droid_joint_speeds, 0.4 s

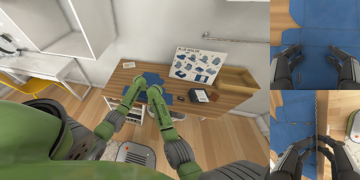R joints -27 -26 80 48 21 -103 -121, 509 -55 47, 34 -1 -94, -94 0 -34, 0, tips 18 -1 145, 18 12 145, -18 12 145, -18 -1 145. L joints -14 -1 49 53 23 -89 131, 627 52 24, 44 -2 -90, 0 -100 3, 70, tips 18 44 147, 18 -43 147, -18 -43 147, -18 43 146. Torso joints 706. Base. Camera 96 -30 728, 57 17 -80, 24 -97 -3

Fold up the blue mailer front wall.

[-0.02, -0.03, 0.02, 0.02, -0.01, -0.01, 0.02, 1.00, 0.000, 0.000, 0.000, 0.000, 0.000, 0.000, 0.000, 0.000, 0.000, 0.000, 0.000, 0.000, 0.13, -0.13, 0.29, 0.17, 0.32, -0.32, -0.30, 0.54, 0.000, -0.020, 0.000, 0.000, 0.021, 0.000, 0.000, -0.014, -0.002, 0.000, -0.040, 0.000, 0.001, 0.000, 0.000, 0.000]
